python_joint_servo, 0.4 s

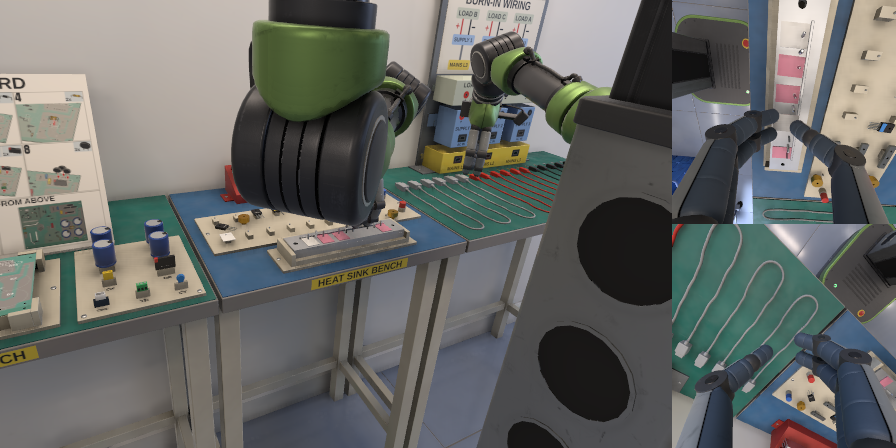R joints 11 -13 116 -22 -70 -145, 420 -329 113, 0 0 -100, -71 71 0, 24, tips 0 -21 145, 12 20 146, -12 20 146. L joints -47 -9 104 -30 -69 -129, 374 -16 63, 0 0 -100, 100 0 0, 12, tips 0 15 146, 12 -14 147, -12 -15 147. Torso joints 732. Base. Camera -227 386 392, 77 -46 -43, -48 -87 7
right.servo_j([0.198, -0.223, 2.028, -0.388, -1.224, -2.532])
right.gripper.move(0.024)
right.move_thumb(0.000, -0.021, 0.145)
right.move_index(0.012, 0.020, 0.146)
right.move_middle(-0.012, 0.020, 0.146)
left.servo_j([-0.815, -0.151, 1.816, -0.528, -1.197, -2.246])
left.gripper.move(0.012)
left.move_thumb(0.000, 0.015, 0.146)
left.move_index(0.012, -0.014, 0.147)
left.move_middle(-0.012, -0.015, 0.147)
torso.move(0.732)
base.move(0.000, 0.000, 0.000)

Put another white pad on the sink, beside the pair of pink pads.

left.servo_j([-0.814, -0.150, 1.806, -0.526, -1.189, -2.243])
left.gripper.move(0.000)
left.move_thumb(0.000, 0.010, 0.144)
left.move_index(0.012, -0.010, 0.146)
left.move_middle(-0.012, -0.011, 0.146)
